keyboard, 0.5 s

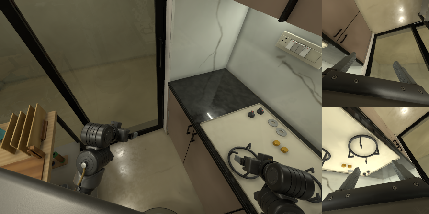R 354 580 215, 14 83 54, -97 0 25, 91. L -170 581 348, 14 83 54, -97 1 24, 107. Base. Camera 770, 0 76 65, 100 0 0

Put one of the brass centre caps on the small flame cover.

R> a2 w1 L> a2 s1 B 0 0 -4.5
